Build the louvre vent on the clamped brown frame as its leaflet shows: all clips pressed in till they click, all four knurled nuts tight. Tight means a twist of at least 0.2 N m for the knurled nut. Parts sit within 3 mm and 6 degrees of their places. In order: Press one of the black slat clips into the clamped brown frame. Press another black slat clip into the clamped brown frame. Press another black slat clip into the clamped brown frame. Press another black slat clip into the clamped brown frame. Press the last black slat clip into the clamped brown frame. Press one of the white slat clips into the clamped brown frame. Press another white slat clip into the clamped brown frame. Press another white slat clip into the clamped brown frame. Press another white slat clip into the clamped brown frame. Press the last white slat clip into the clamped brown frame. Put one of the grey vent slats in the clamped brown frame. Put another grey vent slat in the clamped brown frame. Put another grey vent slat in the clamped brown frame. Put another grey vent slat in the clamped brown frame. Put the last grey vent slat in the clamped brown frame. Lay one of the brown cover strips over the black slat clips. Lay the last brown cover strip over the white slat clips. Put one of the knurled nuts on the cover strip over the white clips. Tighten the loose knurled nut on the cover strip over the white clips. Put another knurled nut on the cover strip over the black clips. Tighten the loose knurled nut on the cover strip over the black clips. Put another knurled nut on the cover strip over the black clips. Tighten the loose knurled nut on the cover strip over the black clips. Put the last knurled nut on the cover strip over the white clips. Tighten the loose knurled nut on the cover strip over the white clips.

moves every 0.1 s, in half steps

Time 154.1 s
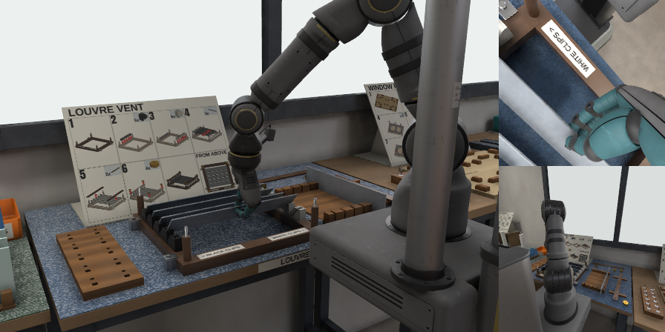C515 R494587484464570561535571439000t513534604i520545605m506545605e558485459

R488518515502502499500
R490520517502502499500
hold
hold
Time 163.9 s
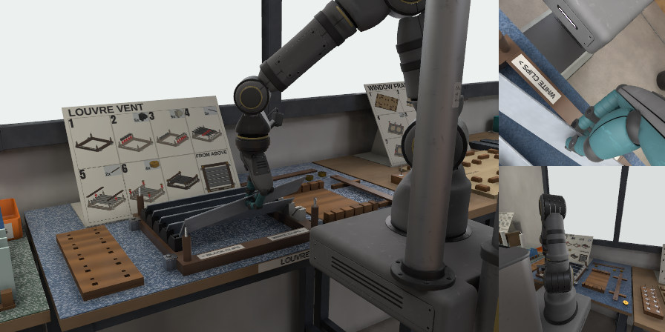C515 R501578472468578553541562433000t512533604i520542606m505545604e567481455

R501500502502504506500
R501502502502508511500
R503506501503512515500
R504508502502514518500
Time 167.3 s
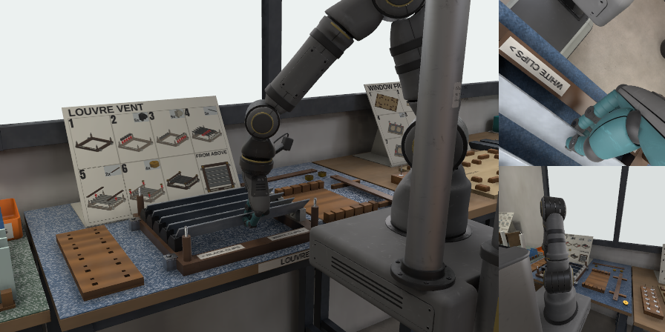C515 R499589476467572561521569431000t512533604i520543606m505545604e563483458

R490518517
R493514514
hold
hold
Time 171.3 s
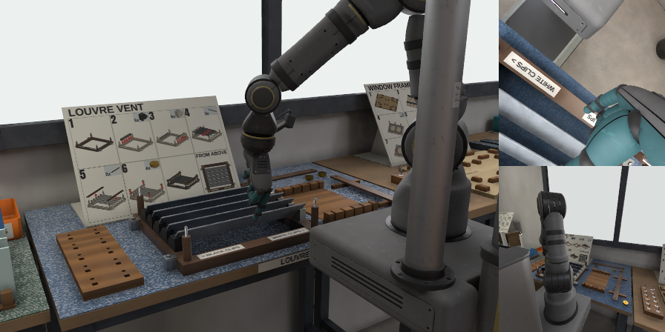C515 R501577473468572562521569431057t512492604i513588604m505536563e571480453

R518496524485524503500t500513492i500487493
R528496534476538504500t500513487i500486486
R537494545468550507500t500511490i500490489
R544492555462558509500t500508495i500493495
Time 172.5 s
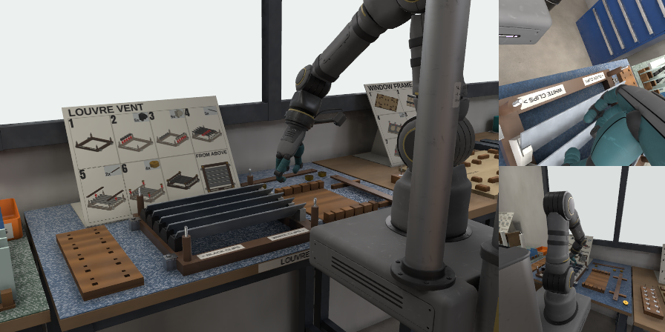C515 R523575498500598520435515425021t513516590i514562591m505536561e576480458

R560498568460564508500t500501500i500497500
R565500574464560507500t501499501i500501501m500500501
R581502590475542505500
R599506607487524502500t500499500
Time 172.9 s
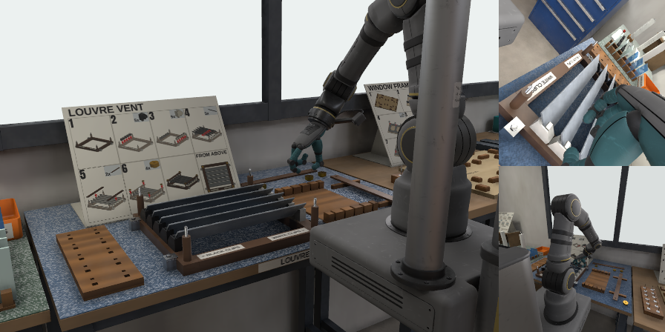C515 R532575508500600502416501446022t514515591i514563592m505537562e575481465

R612510620496510501500e482526577
R620512624
R621514626500502500500
R623516624502502499500
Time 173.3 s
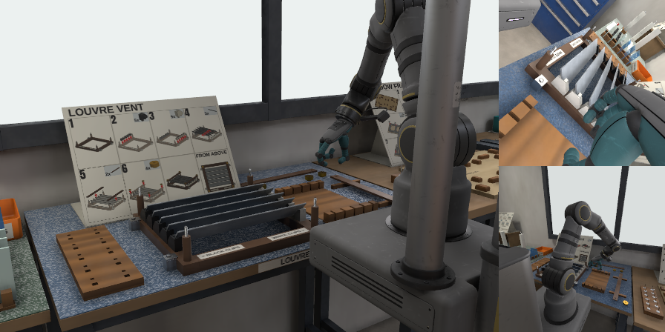C515 R551577527499600499414499450022t513515590i514563592m505536562e573487479

R621516626502504499500
R620518624
R613526617
R601538603502502499500
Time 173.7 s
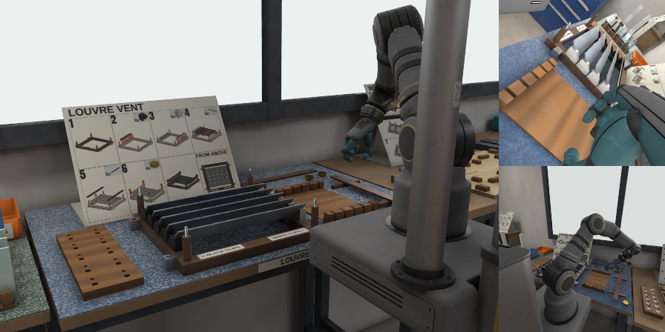C515 R573580550499600499413499451022t513515590i514563592m505536562e576498496

R573560576
R545578549e518574555
R518576524
R507562510
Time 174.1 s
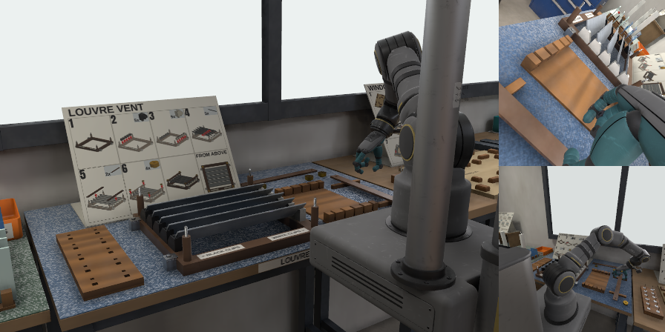C515 R580592558499600499412499452022t513515590i514563592m505536562e580510506

R502536503
hold
hold
hold
hold
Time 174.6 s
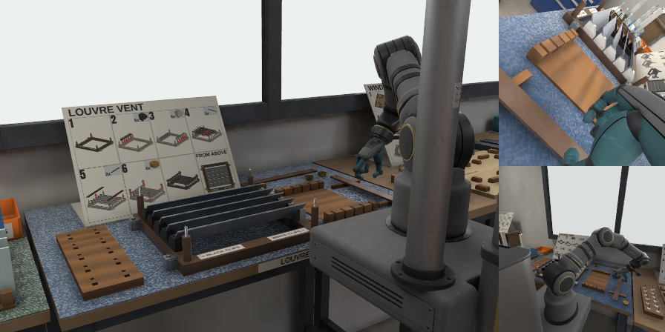C515 R581595558500600500412500452022t513515590i514563592m505536562e580513508

hold
hold
R499500498
hold
hold
R497500499
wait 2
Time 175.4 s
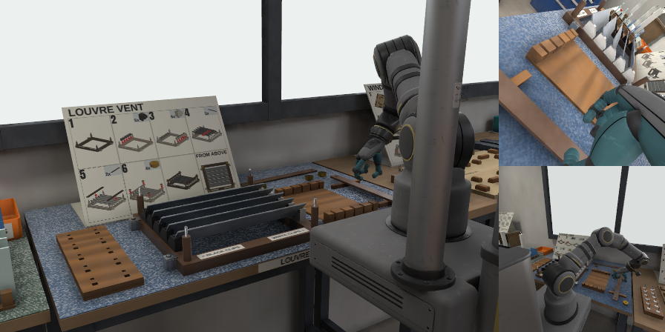C515 R580595558500600500412500452022t513515590i514563592m505536562e580512508

hold
R502506499
R504516495498500501500
R504526492
R504530492
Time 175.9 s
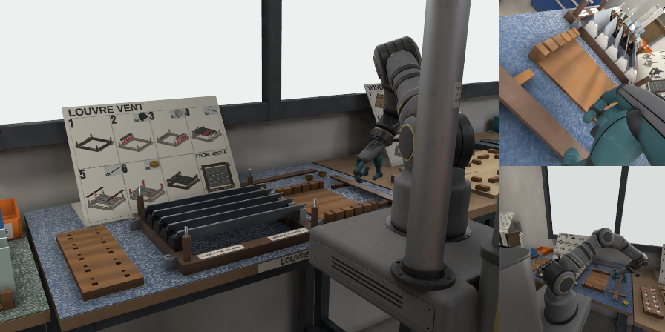C515 R581597557499600500412499452022t513515590i514563592m505536562e580513508

R502530496
R501528497
R500524500
R500518500
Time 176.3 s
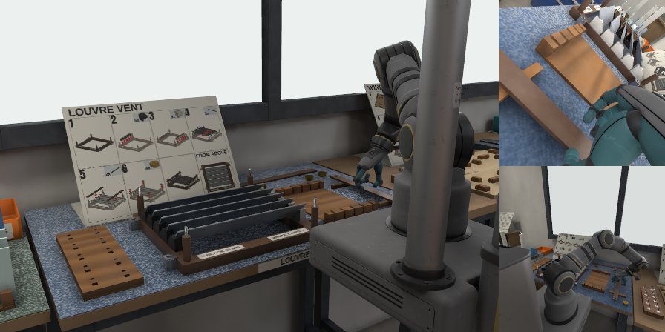C515 R581602557499600499412499452022t513515590i514563592m505536562e581515509

R500512500
hold
hold
Rt500502500i500497500
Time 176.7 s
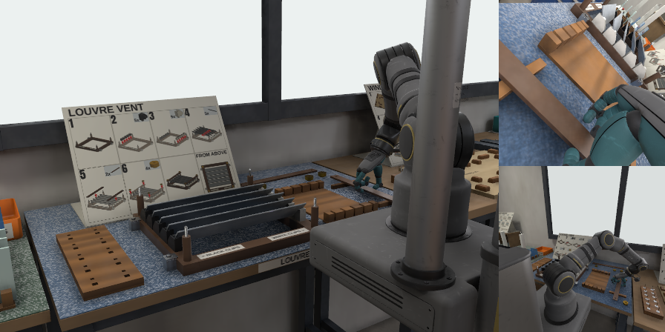C515 R581604557499600499412499452022t513515590i514563592m505536562e581516510

Rt500504500i500495500
Ri501495500
Rt501504500i501495500
Ri501495500
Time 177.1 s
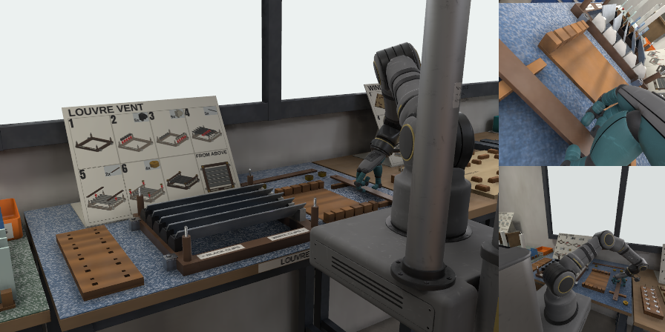C515 R581604557499600499412499452015t514519590i515557592m505536562e581516510

Rt500498500i500495500
Rt500498500i500499500
Rt500503499i500497498
Rt500508498i501494497m500500497
Rt501510497i502492496
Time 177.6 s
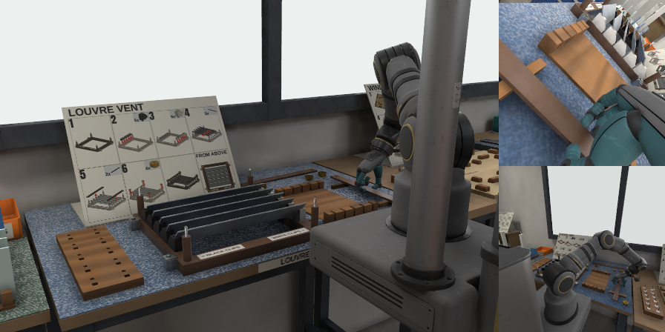C515 R581604557499600499412499452013t514520590i515554591m505536561e581516510

hold
Rt501509497i502490496m500500497
hold
Rm500500497
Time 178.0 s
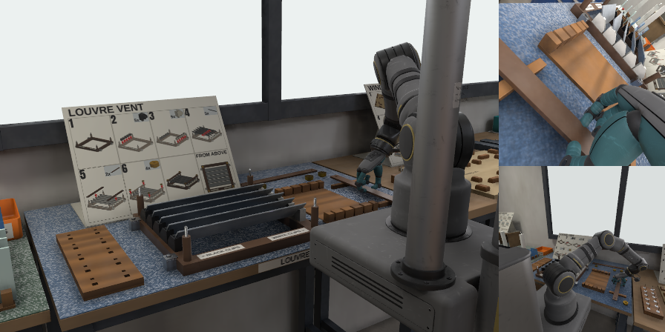C515 R581604557499600499412499452011t515522590i516555592m505537557e581516510

hold
Rt500507497m500500498
hold
Rm500500498
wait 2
R500494500m500501499
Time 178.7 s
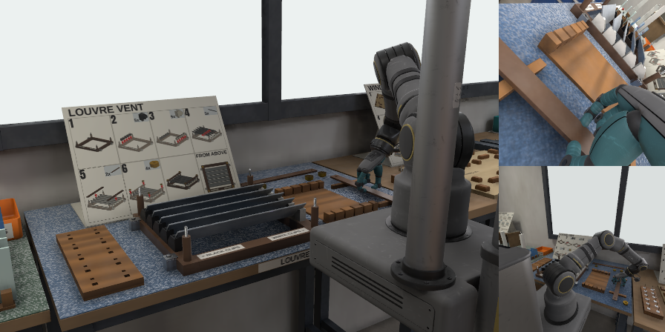C515 R581604557499600499412499452011t515522590i516555592m505537554e581516510

R500488500
R500480500
R500470500
R500446500
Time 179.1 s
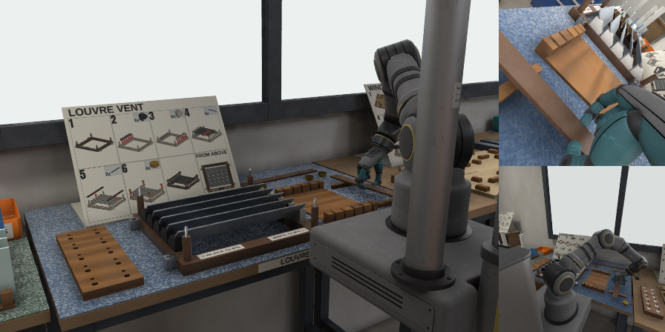C515 R581601557499600499412499452012t515522590i516555592m505537553e581515509

R500420500
R496396498
R487384492e487444463
R458396473500498500500
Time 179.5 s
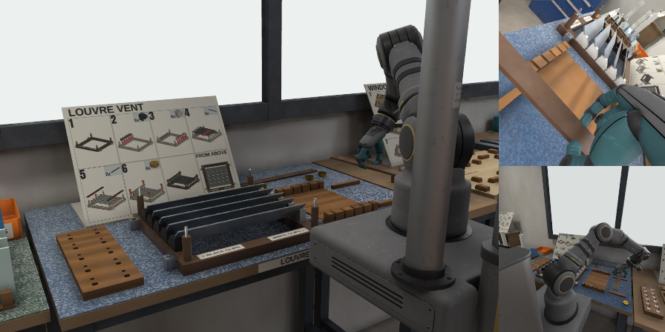C515 R580584556499600500412499452012t515522590i516555592m505537553e580507504

R423418453
R389452433500498500500
R369476420500496500500
R358492412
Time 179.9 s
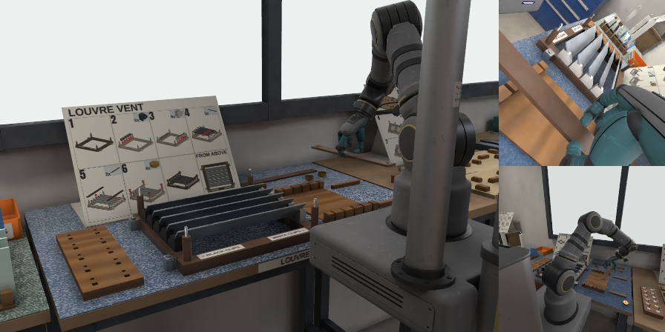C515 R562576545500600500413500451012t515522590i516555592m505537553e574496493

R356496409
R355498410
R355498410498498501500
R355498410498496501500
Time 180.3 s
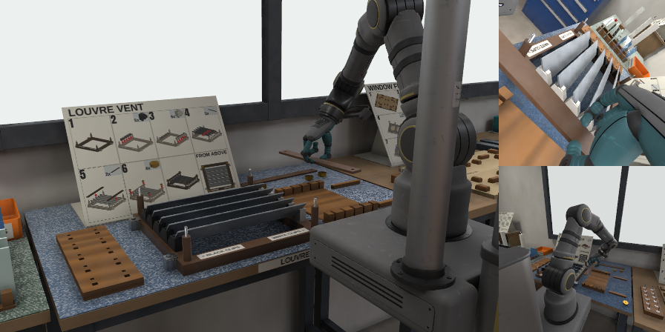C515 R538576531500600500414500450012t515522590i516555592m505537553e570489482

R356498409
R357498411e472488456
R357498411
R357500411
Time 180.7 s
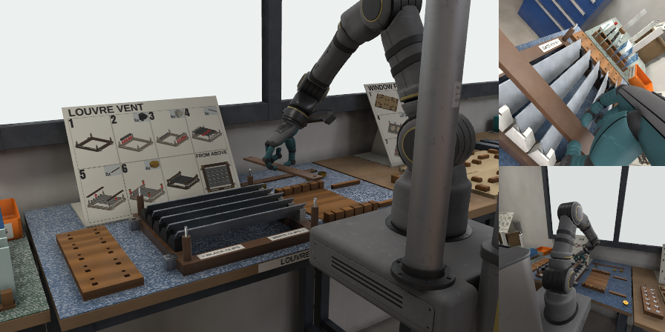C515 R515576516500600500414500449012t515522590i516555592m505537553e565486475

R357500411500500500500
R355500410
R355498410
R355498410
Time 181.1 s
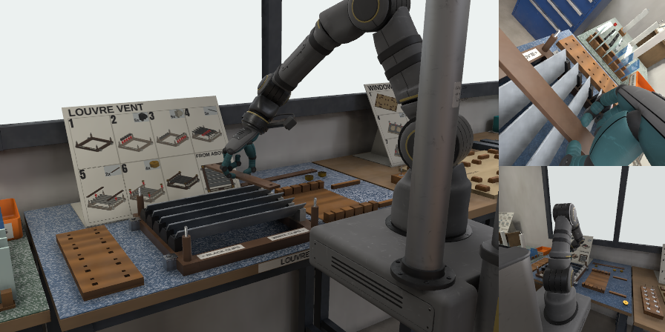C515 R491576501501600500414501448012t515522590i516555592m505537553e559487471

R356498412
R356500412
R358500412e430536482
R369500420e431540479
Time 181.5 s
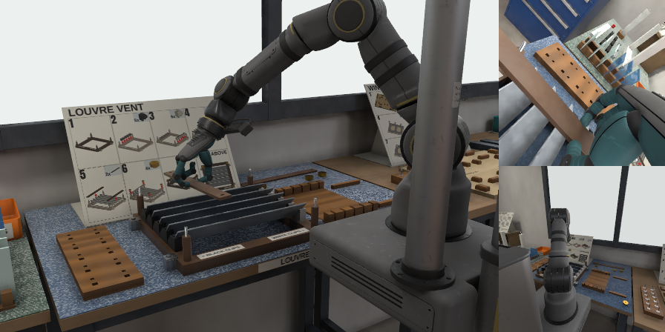C515 R467577486501600500414501448012t515522590i516555592m505537553e550491469

R385502430
R419508451
R451516470
R478514489
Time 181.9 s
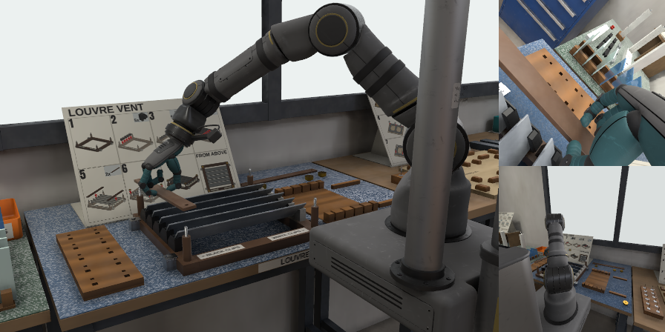C515 R454578478501600500414500449012t515522590i516555592m505537553e541497467

hold
hold
hold
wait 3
R502498503
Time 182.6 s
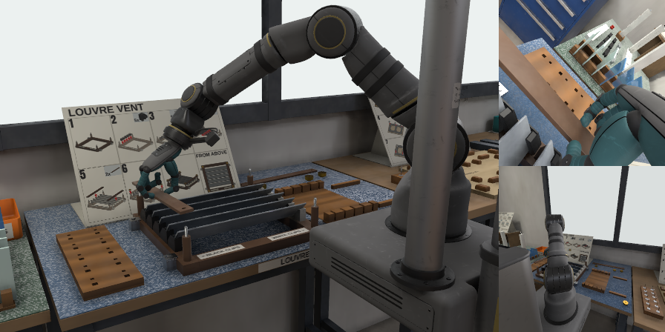C515 R454579477500600500414500449012t515522590i516555592m505537553e540498467

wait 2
R502500503502500503500
R502502503506500506500
R502506503508498509500
R503510505512498511500
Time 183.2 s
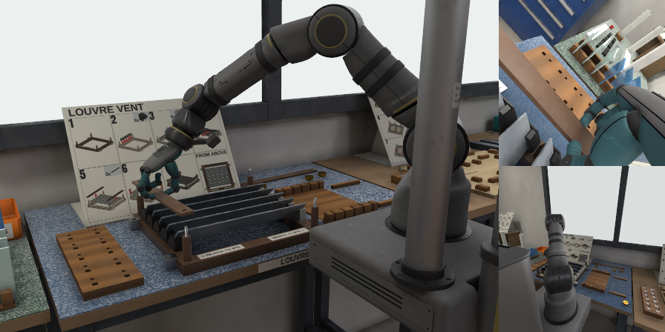C515 R454580478498600502414499449012t515522590i516555592m505537553e540497467

R503510505512498511500
R502508503510500510500
hold
hold
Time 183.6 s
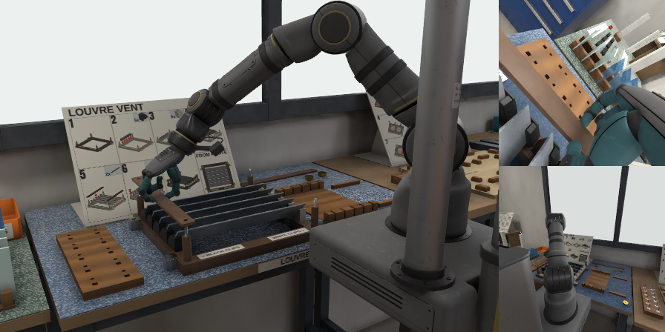C515 R453582479492599508415497448012t515522590i516555592m505537553e542496467

R503498501
hold
hold
hold
R502502499501500502500
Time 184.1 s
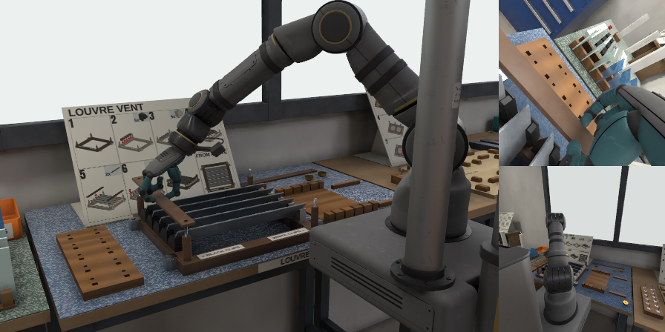C515 R454582478492599508415497448012t515522590i516555592m505537553e542496467

R502506499502500503500
R502512499
R503514501
R501510502
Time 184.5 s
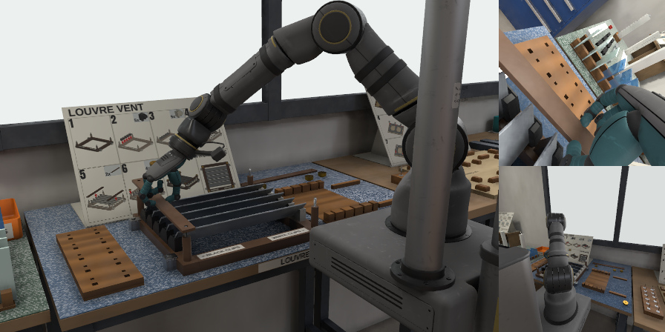C515 R454584478490599509415496448012t515522590i516555592m505537553e542496467

Rt500506498i501489494
hold
hold
R501504502496500501500
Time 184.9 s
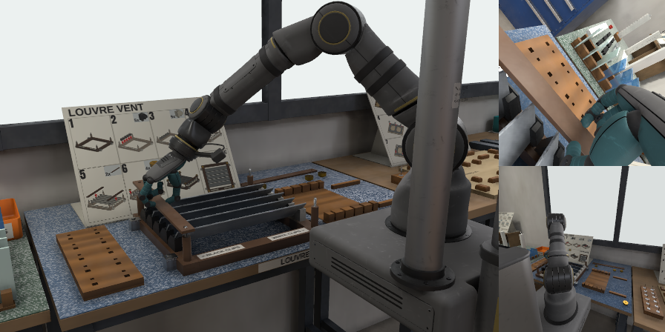C515 R453584478490599509415496448012t514522591i515555592m505537553e541497468

R501506502493500500500
R501510502492500498500
R501508502493500497500
R501506502
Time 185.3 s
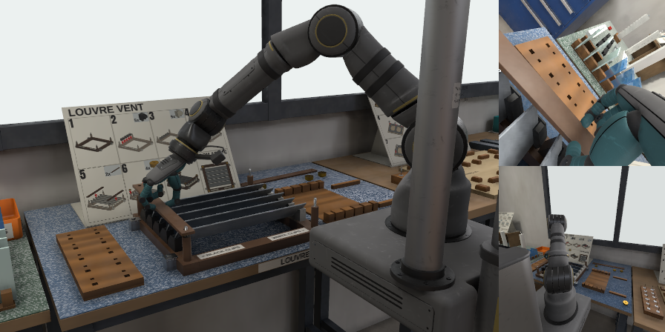C515 R453586478491599505415495448012t514522591i514555592m505537553e541498469

hold
hold
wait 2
R503504501499500498500
R503508501
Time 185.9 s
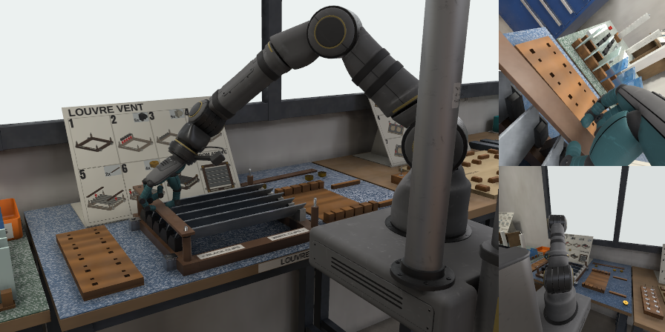C515 R453587478492600505415495448012t514522591i514555592m505537553e540499469

R503514501498500497500
R501514502
hold
hold
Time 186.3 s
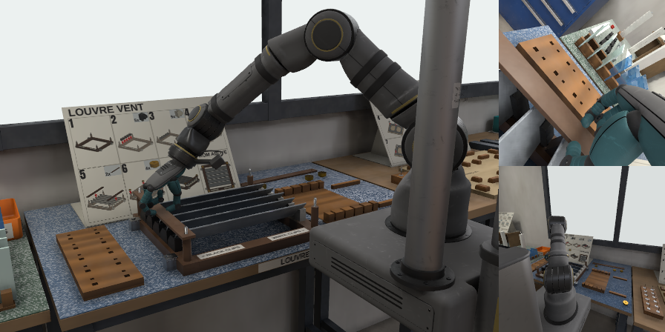C515 R454589478493600504415496448012t514522591i514555592m505537553e539500470

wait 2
Rt500504499i501494498
Rt500501500i500499500
Rt500499500i500501500
Rt500498500i500502500
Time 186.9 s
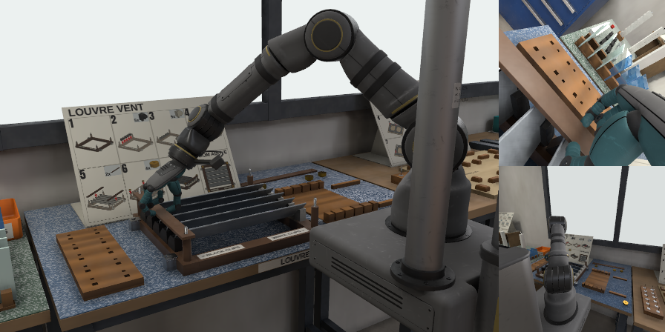C515 R454589478493600504415496448013t514521591i514556592m505537553e539500470

Rt500497499i500502499
Rt500497499i500502499
Rt499494500i499507500m500499503
Rt499496500i499506500m500500505
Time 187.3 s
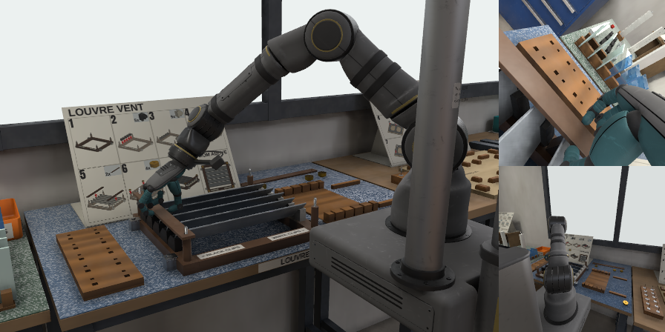C515 R454589478493600504415496448021t514516591i514561592m505537555e539500470

Rt499498500m500500505
Rm500500505
R501492502m500500504
R501480502m500500503
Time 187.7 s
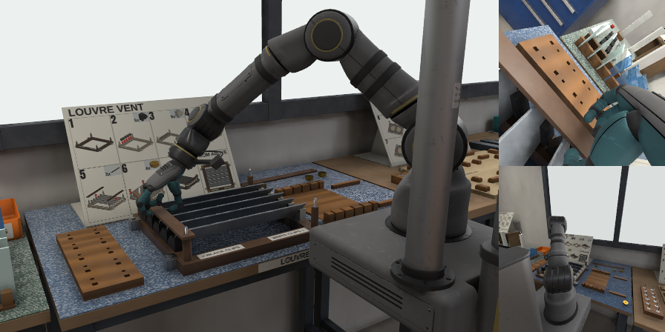C515 R454589478493600504415496448023t513515591i513564592m505537561e539500470

R510462508497504499500m500500502
R527446523497510499500
R556444547497520499500
R588458576497532499500
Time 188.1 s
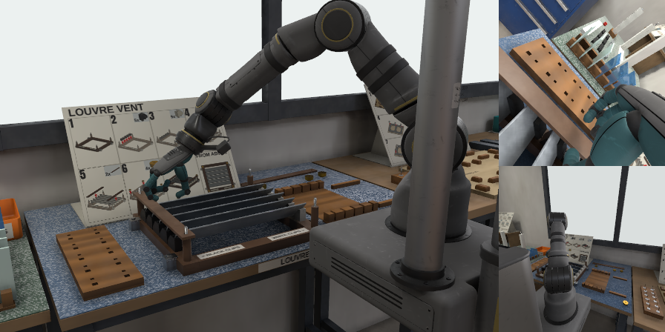C515 R457582481493600503412496452023t513515591i513564592m505537562e543495469

R614472597499542498500
R628482611499548498500e575454493
R633486615498552497500
R635486617496552498500
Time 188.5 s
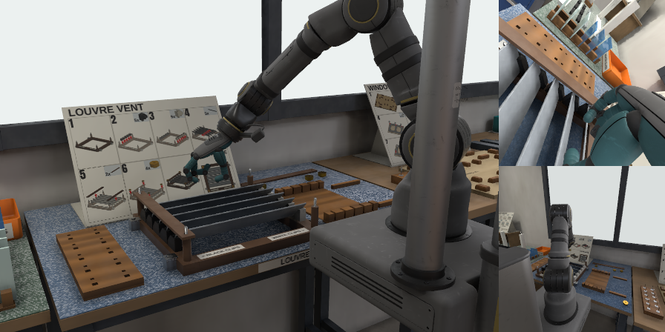C515 R476578497494600504403495476023t513515591i513564592m505537562e556488468

R635488617496552498500
R636488618497552499500
R629488623499552498500
R619490629498554497500
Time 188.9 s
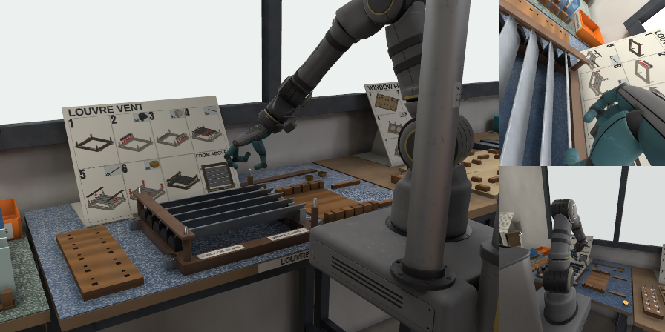C515 R500576519496600503401496509023t513515591i513564592m505537562e565484468

R604494640496554498500
R588500651496556498500
R571506662496556498500
R551510668499554498500
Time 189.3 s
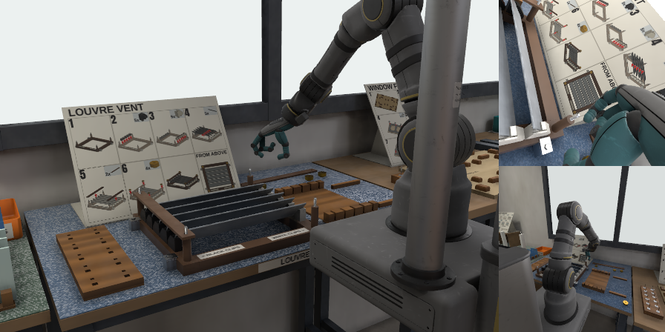C515 R514576544498600501408497540023t513515591i513564592m505537562e566486474

R536512674499554498500e450556575
R524514675499552498500
R518516676499552498500
R513518677499552498500
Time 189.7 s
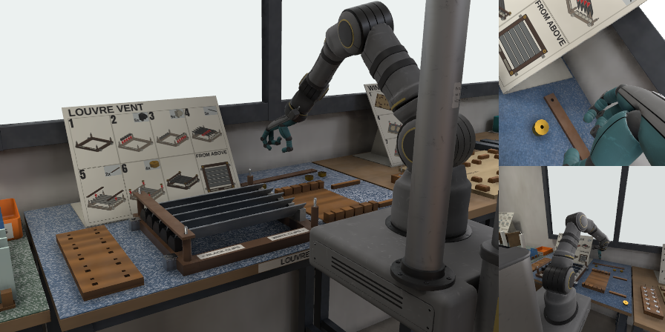C515 R519578573499600500424500565023t513515591i513564592m505537562e557496487

R511528666500550500500
R509542646502546499500
R505564610502534499500
R503586568
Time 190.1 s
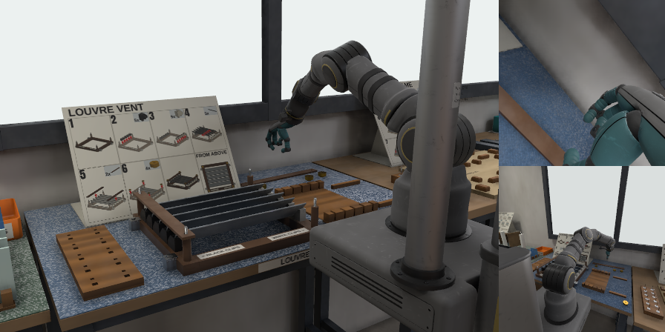C515 R521585595500600499442501581023t513515591i513564592m505537562e552515501

R499592534
R499578513
R498552504
hold
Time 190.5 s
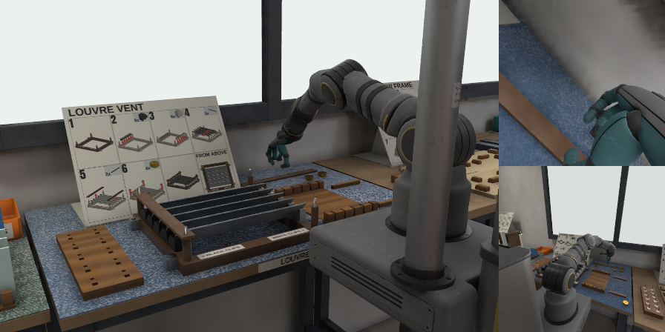C515 R521597598500600500443501582023t513515591i513564592m505537562e552525506

hold
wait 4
R500500500
R499500498
hold
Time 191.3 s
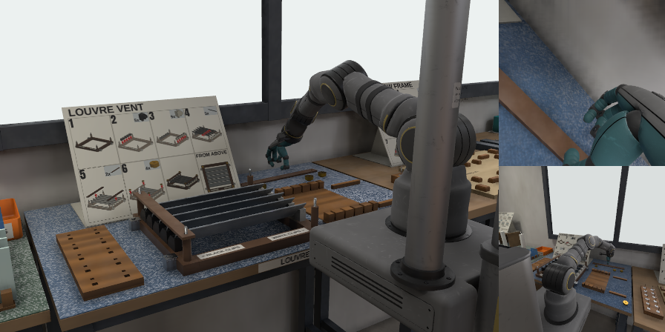C515 R521598598500600500443500582023t513515591i513564592m505537562e552526506

hold
hold
hold
R499508498
R498518497
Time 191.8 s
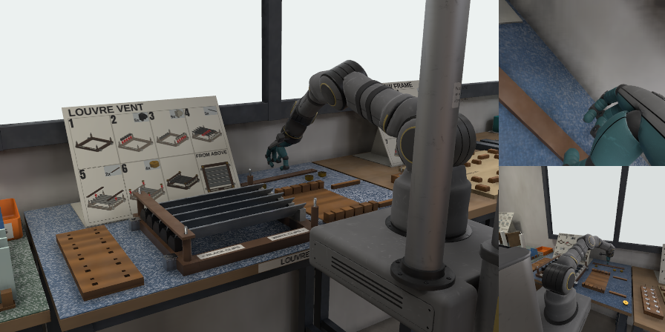C515 R520599598500600500443500582023t513515591i513564592m505537562e552525506

R495530496
R493536497
R496534498
R497530499
